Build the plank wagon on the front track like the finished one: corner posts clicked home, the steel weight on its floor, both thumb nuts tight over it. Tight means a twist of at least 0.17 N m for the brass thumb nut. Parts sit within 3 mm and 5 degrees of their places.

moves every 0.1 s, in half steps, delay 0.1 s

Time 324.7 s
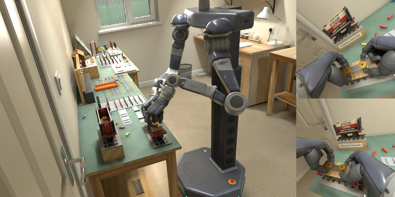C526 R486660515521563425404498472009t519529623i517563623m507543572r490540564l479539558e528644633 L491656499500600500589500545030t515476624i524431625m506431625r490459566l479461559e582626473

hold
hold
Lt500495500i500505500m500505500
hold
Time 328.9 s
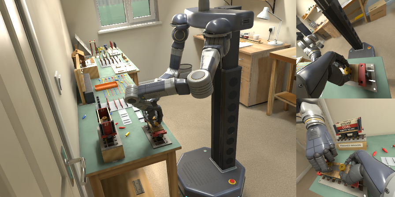C526 R486660515521563425404498472009t519529623i517563623m507543572r490540564l479539558e528644634 L491656499500600500441500419022t514473624i524436625m506436625r490457556l478458551e543593459

L500500500500400500500t500501500e601520478
L500500500499400502500t500501500i500498500m500497500r500502503l501502502
L500500500499402502500r500503504l501503503e598514492
L500500500500402500500i499499500r500502507l500502505
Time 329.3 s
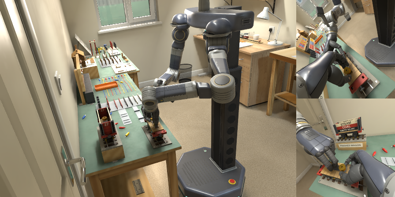C526 R486660515521563425404498472009t519529623i517563623m507543572r490540564l479539558e528644634 L491656499500600500513500401028t515475624i524432625m506433625r490457557l478459551e564597454

L500500500500402500500e580496499
L501500502502408501500r500501503l500500503e565502505
L501500502502414501500r500500502e555532519
L499500502500416500500r500500502l501500502
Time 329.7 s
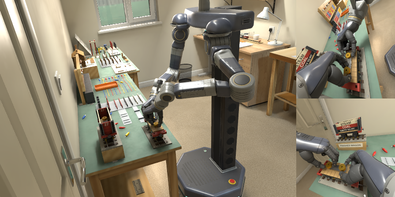C526 R486660515521563425404498472009t519529623i517563623m507543572r490540564l479539558e528644634 L491657499500600500575500434029t515475624i523431625m506431625r490460563l478461556e581598454

L498500499500416500500r500500502e526558533
L498500499500414500500r500500502l501500502
L497500497498408499500
L497500495498410499500l500500501
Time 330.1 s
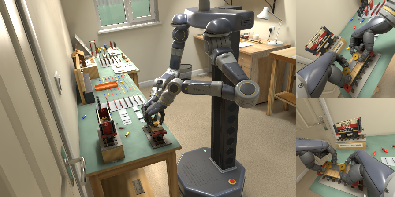C526 R486660515521563425404498472009t519529623i517563623m507543572r490540564l479539558e528644634 L492656499500600501600500492029t515475624i523431625m506431625r490460565l479461559e588611462

L499500498498430499500
L501502498498456499500
L501502498498480499500
hold
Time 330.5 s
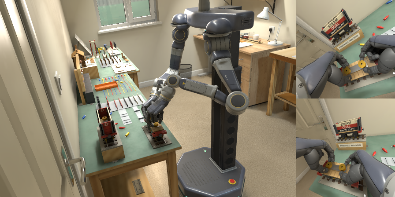C526 R486660515521563425404498472009t519529623i517563623m507543572r490540564l479539558e528644633 L491656499499600501590501543029t515475624i523431625m506431625r490460566l479461559e582625472

hold
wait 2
Lt500496500i500504500m500505500
hold
Lt500496500i500504500m500505500
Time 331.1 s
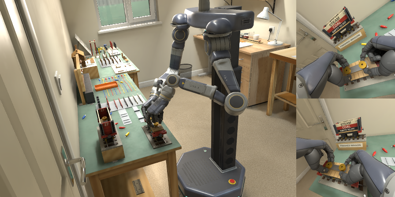C526 R486660515521563425404498472009t519529623i517563623m507543572r490540564l479539558e528644633 L491656499499600500590501545028t515475624i523431625m506432625r490460566l479461559e582626473

Lt500496500i500504500m500505500
Lt500496500i500504500m500505500
Lt500501500i500505500m500502500
Lt500494498i500503499m500503498
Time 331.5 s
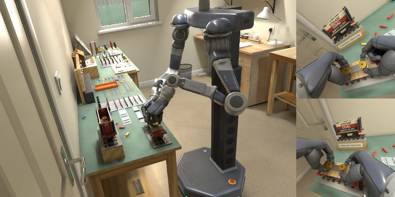C526 R486660515521563425404498472009t519529623i517563623m507543572r490540564l479539558e528644633 L491656499499600500590501545019t515471625i524436626m506438626r490460566l479461559e581626473

Lt501484495i499506497m499507496r500500497l500499498
Lt502476492i498509496m499510495l501500497
Lt502483495i499507498m499507497r500500497l501499497
L500500500500510500500i499508498m500508497r500500497l501499498
L498500499500546500500r500500497l501500498
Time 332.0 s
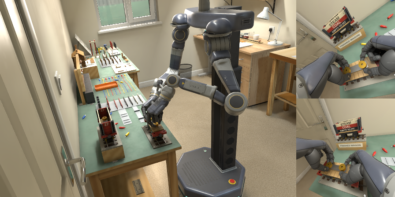C526 R486660515521563425404498472009t519529623i517563623m507543572r490540564l479539558e528644634 L491656499500600500590500544016t515469624i523437625m506439625r490460563l479461557e582626473

L498502499501578498500r500500497l500500498
L500502500502590499500t501484495r500500497l500500498
L502502501502590501500t500483494l500500498
L501502502502586501500t501481494i498509497m500508497r500499497l500499498
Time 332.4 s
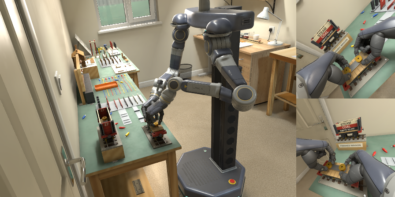C526 R486660515521563425404498472009t519529623i517563623m507543572r490540564l479539558e528644633 L491656499501600500600499497016t516469624i524437625m506439625r490460560l479460554e587613462

L499502502500584500500t501478492i498511496m500510496l500499498
L500502500500582500500t501477492i498512496
L500500500502582499500r500499499l500499499
L499500502502586499500l500499499
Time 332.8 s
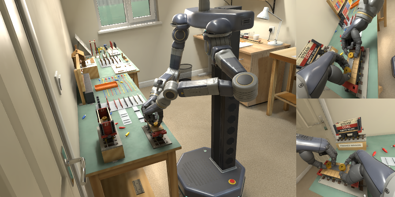C526 R486660515521563425404498472009t519529623i517563623m507543572r490540564l479539558e528644634 L491656499500600499579499438015t516468624i524437625m506439625r490459557l478459552e582597454

L501500502502590501500
L501500502502592501500t499483494i498509497m500508497r499499499
L501500502500592500500t499485495i498508497m500507497e408488506
L501500502500592500500t499484494i498509497m500508496r499499499
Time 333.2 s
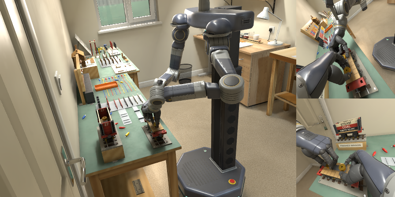C526 R486660515521563425404498472009t519529623i517563623m507543572r490540564l479539558e528644634 L491656499500600500524500403015t516468624i524437625m506439625r490458556l478458551e567598454

L502500501500592500500t500481493i498510497m500509496e407478516
L502500501500580500500t500479492
L502500501500568500500t499477491i498512496m500510496r500499500
L502500501500560500500e444484519
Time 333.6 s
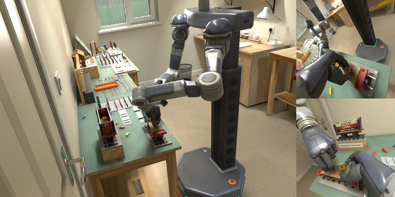C526 R486660515521563425404498472009t519529623i517563623m507543572r490540564l479539558e528644634 L491656499500600500459500409015t517469624i523437625m506439624r489457556l478458551e549594457

L502500499498558499500
L504500499498560499500t497478492m500509496
L502500499498560499500e456484522
L503500497500558500500t495477492
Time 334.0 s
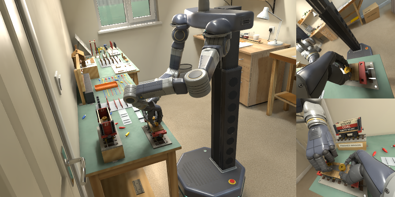C526 R486660515521563425404498472009t519529623i517563623m507543572r490540564l479539558e528644634 L491656499500600500423500436015t519468624i523437625m506440624r490457556l478458551e537591461

L503500497500558500500
L503500497498540499500t492478491m500507497
hold
hold
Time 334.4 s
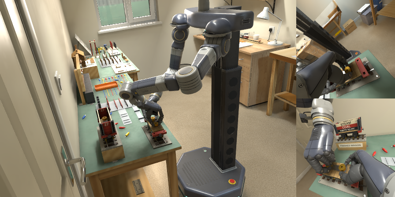C526 R486660515521563425404498472009t519529623i517563623m507543572r490540564l479539558e528644633 L491656500500600500405501469014t521468624i523437625m506441624r490457556l478458551e530589465

Lt494481493i499511496m500506497
Lt496492498i500504499m500503499
Lt500501500i500499500m500499500
Lt500502500i499498500m500498500
Lt499503500i499497500m500496500
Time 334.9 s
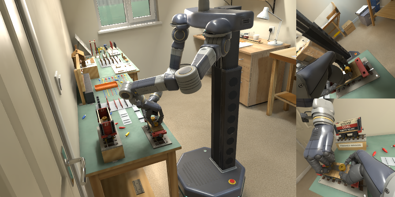C526 R486660515521563425404498472009t519529623i517563623m507543572r490540564l479539558e528644633 L491656499501600500405501470017t521470624i524436625m505440625r490457556l478458551e530588466

Lt499503500i500496500m500496500
Lt497505500m501493500r500502503l501502502
Lt496504500r500501503l500501503
Lt496502500i500499500r500502506l501502506
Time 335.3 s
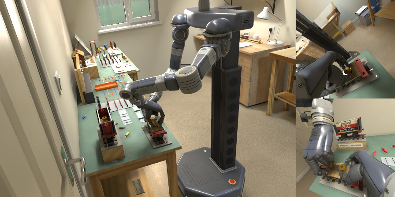C526 R486660515521563425404498472009t519529623i517563623m507543572r490540564l479539558e528644633 L491656499501600500405500470026t519474624i523432625m505434625r490458557l478459552e530588465

Lt497501500i500499500r500500504l500500504
Lr500501503l500500502
Lt499500500r500500502l500500502
Lr500500502
Lr500500502
Lr500500502l501500501
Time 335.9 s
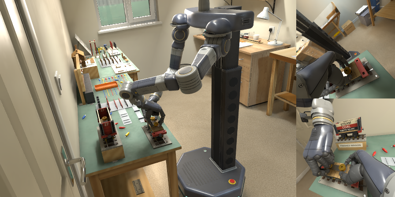C526 R486660515521563425404498472009t519529623i517563623m507543572r490540564l479539558e528644633 L491656499500600500405500470029t516476624i523431625m506431625r490459564l478460558e530588465

Rt496498501m500500501 Le498492499
R504512501t498499501i499502501 L501490498e497478497
R504492501505500497500t500499500i500501500m500500499 L501476498r500501501l500501501e495462494
R502466499t500498500i500502500m500500499 L500462500e500466494
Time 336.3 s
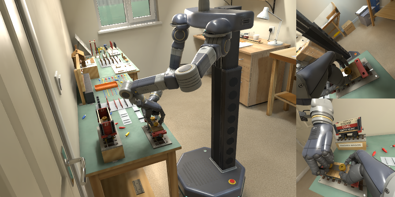C526 R487660515521564426404499472010t519529624i517564624m507543572r490540564l479539558e527644633 L491655499500600500405500470029t516476624i523431625m506431625r490459565l479460559e530586465

R502440501t501497500i500502500 L501454502e497462495
R503442503t501497500i500503500 L503458503e497460497
R503458503t499495500i500504501m500500501r500500501l500500501 L503470503e498470499
R501478502t497495500i499505501m500500502 L503484503e500484500
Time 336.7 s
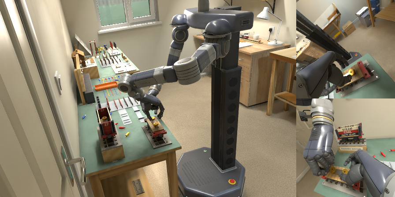C526 R487650515521564427404500472014t519525624i517567624m507543571r490540564l479539558e522643633 L491646499500600500405500470029t516476624i523431625m506431625r490460566l478461559e530578464

Rt497495500i499505501l500500501 Le495494503
Ri498504501m500500502r500500501l500500501
R502498501t498498500i499503500
hold
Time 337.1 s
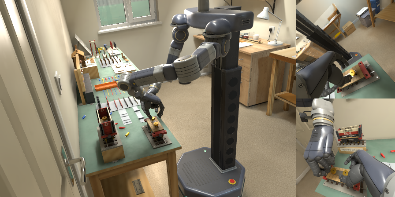C526 R486648515522564427404500472022t516520624i515573625m507543574r491540566l478539559e520642632 L491645499501600500405500470029t516476624i523431625m506431625r490460566l478461559e530575464

Ri500501500
R501500502
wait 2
L503498503
hold
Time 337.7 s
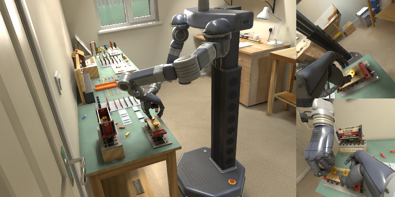C526 R486648515522564427404500472024t515520624i515574625m507543574r490540566l478539559e520642632 L491645499501600500405500470029t516476624i523431625m506431625r490460566l478461559e530575464

hold
L501500502
R501496502t500504500i500495500 L502500501500498500500
R501486502 L504500495502492499500
R499478504 L504498487503484497500
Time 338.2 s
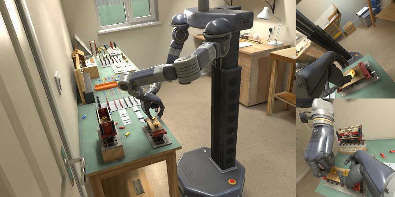C526 R486648515522564427404500472021t515521624i515572625m507543574r490540566l478539559e520642632 L491645499501600500405501469029t516476624i523431625m506431625r490460566l478461559e530575464

R493472508502500501500t500500501i499500500 L507498477503474497500
R485470514504500501500t500504500i500494499m500500499r500500499l501500500 L511500472504468495500
R477476520508500502500t500500501i500499500m499500500r499500500 L511500470504466495500
R469486526510500503500t500505499i501495499 L509498471504464495500e530506484
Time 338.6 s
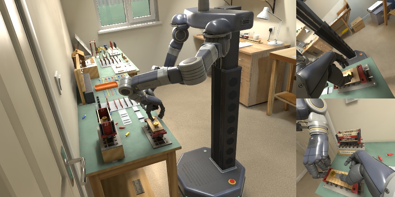C526 R484642517521566428404500472016t515524624i515568625m507543574r490540566l479539559e516641632 L493645493504600504413505450029t516476624i523431625m506431625r490460566l478461559e534577461

R458496535511500503500t500501500i500501500m500500501r500500501 L509498471506464495500e527506485
R452500542513498506500e468480522 L511500472506464493500e527508485
R449502543513498506500e466480523 L511500472504464493500
R449502543515500505500t500499500e466480521 L511498470504466495500
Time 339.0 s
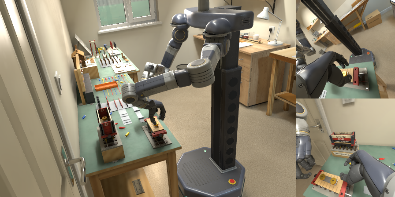C526 R474641525519573435404499471014t515526624i515568625m506543574r490540566l479539559e510637636 L495645487507599509431511429029t516476624i523431625m506431625r490460566l478461559e541579457

R449500543515500505500e470478518 L509498469506466495500
R450500541515500505500e471476519 L511498472506464495500
R450502541515500505500e471476519 L511498472504464495500
R449502543515500505500e473476519 L511500470504466493500
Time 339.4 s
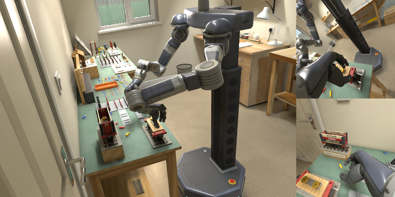C526 R463642534517581443404500471015t515525624i515568625m506543574r490540566l479539559e503633640 L497645480508599515453517413029t516476624i523431625m506431625r490460566l478461559e549581454

R448500543513500504500e474476517 L511500470504466493500
R448500543513500504500e475476515 L511498472504464495500
R449502543515500505500e476476516 L511498472506464495500
R452500542515500505500e477474514 L511498472506464495500
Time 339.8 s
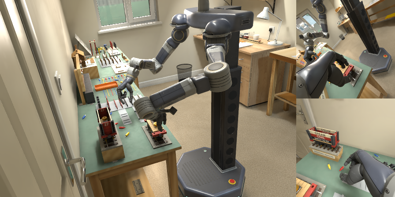C526 R451643544514587453404500471015t515525624i515568625m506543574r490540566l479539559e498627644 L498645473508598520479521405029t516476624i523431625m506431625r490460566l478461559e556582452

R449500543515500505500e478474512 L511498470504466495500
R448502543515500507500e480474513 L511498470504466493500
R449502543515500507500 L511500472504464493500
R450502541513500504500 L511500472506464495500
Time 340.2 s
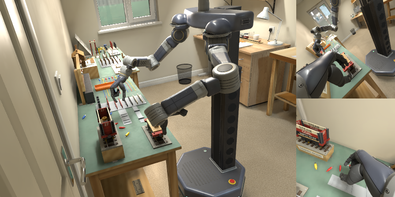C526 R439644553511592463404500471015t515525624i515568625m506543574r490540566l479539559e493622647 L500645466506596526506526404029t516476624i523431625m506431625r490460566l478461559e564584451

R450500541513500504500 L511498472506466495500
R450500541515500505500 L511498470504466495500
R449502543515500505500 L511498472504464495500e535504500
R449502543515500505500 L512498472504464495500e535502500
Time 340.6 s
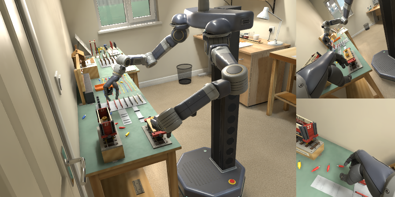C526 R428644563508596474404500471015t515525624i515568625m506543574r490540566l479539559e490617649 L502645459502595531533528410029t516476624i523431625m506431625r490460566l478461559e572586450

R449502543515500507500 L512500472504466493500e531502501
R450502541513500506500 L511500472506464493500e529500500
R450502541513500504500 L511498472504464495500e533502502
R450500541515500505500 L512496472504466495500
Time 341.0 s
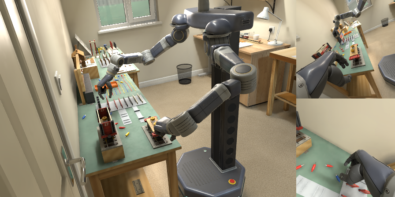C526 R416645572505599484404500471015t515525624i515568625m506543574r490540566l479539559e486612650 L504645453498594535557530424029t516476624i523431625m506431625r490460566l478461559e580587450

R450502541515500507500e482472497 L512498472504466495500
R453504540513500506500 L511500472506464495500
R460506536511500503500 L511500472506464495500e533516510
R469512528510500503500 L512498472504464495500e534516510
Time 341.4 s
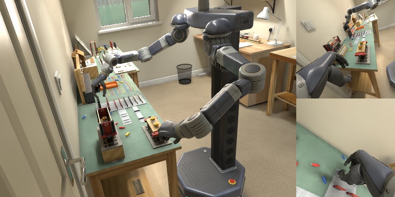C526 R405646581502600495404500470015t515525624i515568625m506543574r490540566l479539559e482606650 L506645446492593537577529443029t516476624i523431625m506431625r490460566l478461559e588588452

R477522520507500504500 L512498472504464493500e536512513
R485530514505502504500 L512498474504466495500e529506509
R493532510 L509498476504470495500
R496530505 L508498479503476497500
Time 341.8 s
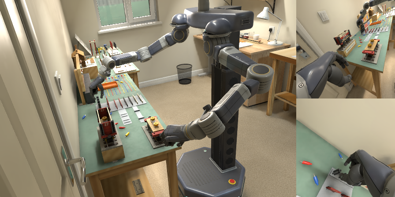C526 R400651585500600500404500471015t515525624i515568625m506543574r490540566l479539559e482606648 L508645440486592537590527466029t516476624i523431625m506431625r490460566l478461559e596590454

R499524504 L506498487503482497500
R501516502 L504498493501488498500
hold
hold
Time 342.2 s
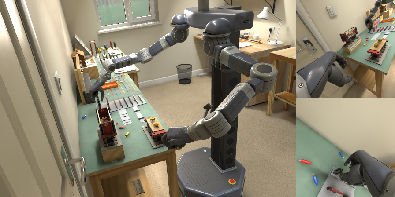C526 R400656585500600500404500471015t515525624i515568625m506543574r490540566l479539559e482608647 L509645437484592537594526478029t516476624i523431625m506431625r490460566l478461559e600590456

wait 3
L501496502
R502496501
hold
hold
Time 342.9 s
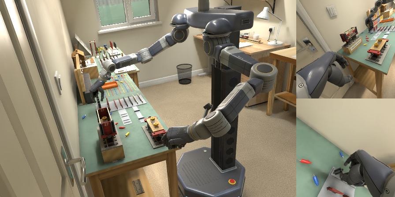C526 R400656585500600500404500471015t515525624i515568625m506543574r490540566l479539559e482608647 L509645437484592537594526477029t516476624i523431625m506431625r490460566l478461559e600590456

R501500502
hold
R503512503
R503528503501498498500
R503534505
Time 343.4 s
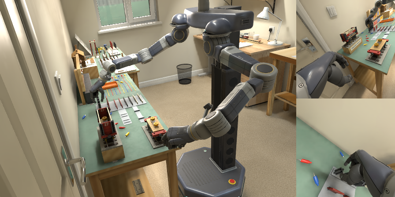C526 R400658585500600500404500471015t515525624i515568625m506543574r490540566l479539559e483608647 L509645437484592537594526477029t516476624i523431625m506431625r490460566l478461559e600590456

R501530502500500500500
R501518502
hold
hold
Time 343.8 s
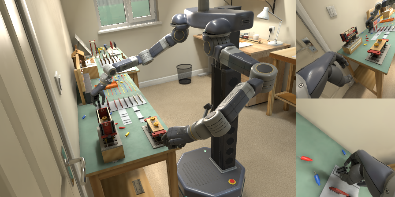C526 R400663585501600500404501471015t515525624i515568625m506543574r490540566l479539559e484610646 L509645437484592537594526477029t516476624i523431625m506431625r490460566l478461559e600590456

hold
Rt500502500
Rt500505500i500497500
hold
Rt500504500
Rt500504500i500497500
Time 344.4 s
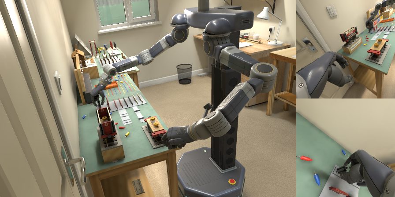C526 R400663585501600500404501471010t515529624i515566625m506543574r490540566l479539559e484610646 L509645437484592537594526477029t516476624i523431625m506431625r490460566l478461559e600590456

Ri500497500
Rt500504500i500497500
Rt500504500i500497500
Ri500497500
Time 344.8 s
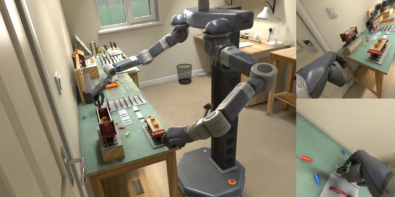C526 R400663585501600500404501471004t515533624i516563625m506543574r490540566l479539559e484610646 L509645437484592537594526477029t516476624i523431625m506431625r490460566l478461559e600590456

Rt499500500i499500500
Rt500504499i500496499m500500499r500500499
Rt500509497i501492497m500500497r500500497l500500497
Rt501510497i501490497
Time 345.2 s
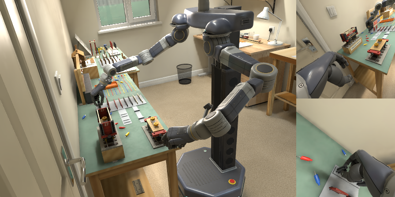C526 R400663585501600500404501471003t515534624i515562625m506543574r490540566l479539559e484610646 L509645437484592537594526477029t516476624i523431625m506431625r490460566l478461559e600590456

R501486502t501511497i501490497m500500497r500500497
R502468501m500500497r500500497l501501498
R508452494m500500497l501501498e489480507
R517444486i502489497m500500497r500500497l501501498e489478507
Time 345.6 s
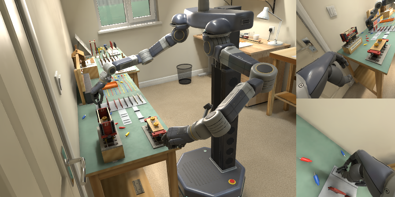C526 R400659585501600500404501471001t515536624i515561625m507543570r490540562l479540556e483610646 L509645437484592537594526477029t516476624i523431625m506431625r490460566l478461559e600590456

R533454468m500500497r500500497l500500498e492488498
R551468448t502511496m500500497l500500498e495498488
R564482432t502512496i502488496m500500497r500501497l500500498e496504480
R571486423t502513496m500500497l500501498e494504471
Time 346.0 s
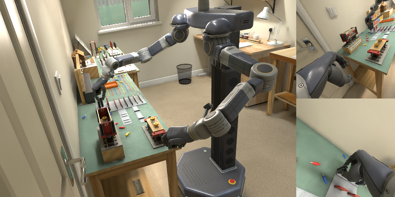C526 R408650576500600500404500471001t515536624i516561625m507543566r491540559l479540553e482607647 L509645437484592537594526477029t516476624i523431625m506431625r490460566l478461559e600590456

R573488422i501487496e492504464
R571488423500502500500m500501498r499501499e489502459
R571488423e489502453
R573486424e491500447
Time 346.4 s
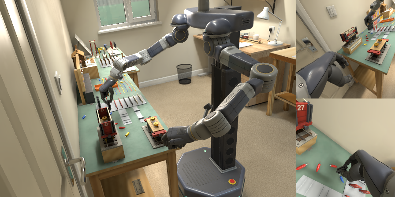C526 R424647558500600500404500472002t515536624i515561625m507544563r490542557l479541552e480608640 L509645437484592537594526477029t516476624i523431625m506431625r490460566l478461559e600590456

R573488424t501513495i502487495m500501499r500501499l500501499e492496443
R572488421e492494437
R572488421e493492431
R571486423e496492428
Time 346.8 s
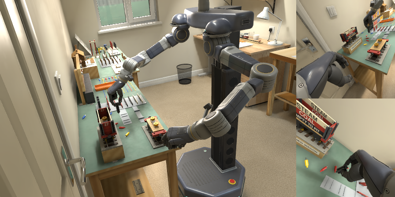C526 R439645541500600500404500472002t515536624i516561625m507545562r490542556l478542551e478607627 L509645437484592537594526477029t516476624i523431625m506431625r490460566l478461559e600590456

R573486424e501490425
R573488424e507488421
R571486423498502499500e512486418
R571486423e516484417
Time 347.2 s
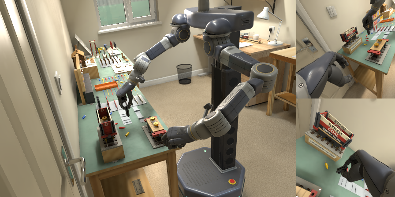C526 R455642523500600501404500472002t515536624i516561625m507545562r490542556l478542551e478605611 L509645437484592537594526477029t516476624i523431625m506431625r490460566l478461559e600590456

R573486424e521482415
R573486424e528480414
R573488424e536480415
R571486423e542476415
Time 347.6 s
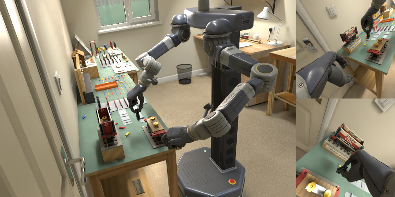C526 R471640505500600500404500473002t515536624i516561625m507545562r490542556l478542551e483601592 L509645437484592537594526477029t516476624i523431625m506431625r490460566l478461559e600590456

R567490428e546476422
R561492437e548478431
R547510454
R532530470
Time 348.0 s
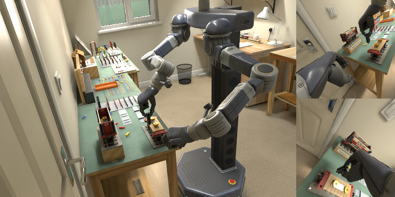C526 R485638490500600500404500473002t515536624i516561625m507545562r490542556l478542551e493596576 L509645437484592537594526477029t516476624i523431625m506431625r490460566l478461559e600590456

R517538486
R505534497
R501520502
hold
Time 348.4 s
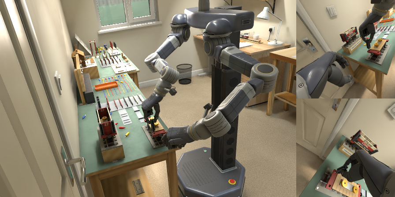C526 R487646487500600500404500473002t515536624i516561625m507545562r490542556l478542551e498598572 L509645437484592537594526477029t516476624i523431625m506431625r490460566l478461559e600590456

hold
R501498502500502500500
hold
hold
